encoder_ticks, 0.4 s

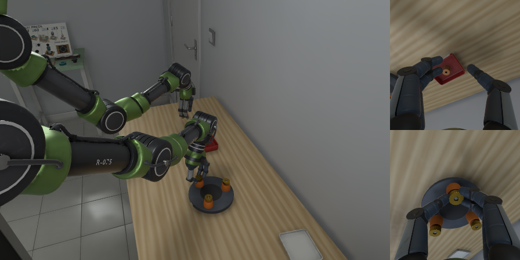R joints -36 44 34 6 -110 12, 548 124 64, 13 5 -99, 90 41 14, 16, tips 0 -17 144, 12 15 146, -12 17 146. L joints 19 29 74 -17 -66 -154, 664 449 149, 0 0 -100, 73 68 0, 45, tips 0 32 145, 12 -31 146, -12 -31 147. Torso joints 751. Base. Camera 204 -535 817, 37 73 -58, 89 -46 -2
1641,2550,2440,2117,796,2184,16,0,-17,144,12,15,146,-12,17,146,2260,2379,2890,1858,1294,294,45,0,32,145,12,-31,146,-12,-31,147,751,0,0,2048

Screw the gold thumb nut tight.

1676,2475,2578,2390,934,2796,2,0,4,135,12,0,140,-12,-1,139,2260,2378,2891,1858,1293,294,46,0,31,145,12,-30,146,-12,-31,147,751,0,0,2048
